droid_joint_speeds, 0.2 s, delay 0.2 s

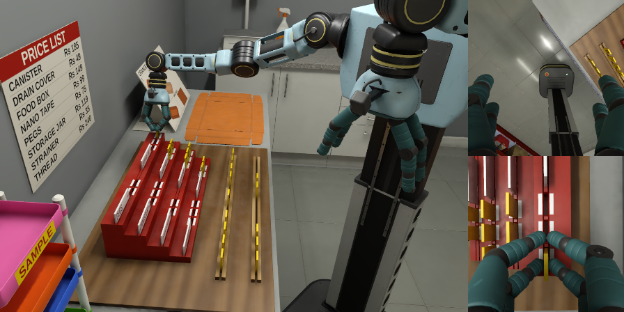R joints 9 58 30 38 63 -89 -7, 336 -683 173, 30 25 -92, 64 -77 0, 0, tips 19 -7 131, 19 9 130, -19 9 131, -19 -10 131. L joints 118 25 -104 70 -65 97 -46, 539 133 491, 0 0 -100, 0 -100 0, 112, tips 19 66 131, 19 -66 131, -19 -66 131, -19 66 131. Torso joints 906. Base. Camera 1027 304 774, -64 -57 -51, -68 73 4

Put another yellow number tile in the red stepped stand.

[-0.34, 0.08, 0.34, 0.53, 0.09, -0.32, 0.32, 0.86, 0.000, 0.000, 0.000, 0.000, 0.000, 0.000, 0.000, 0.000, 0.000, 0.000, 0.000, 0.000, 0.00, 0.01, 0.00, 0.01, 0.00, 0.00, 0.00, 0.00, 0.000, 0.000, 0.000, 0.000, 0.000, 0.000, 0.000, 0.000, 0.000, 0.000, 0.000, 0.000, 0.000, 0.000, 0.000, 0.00]
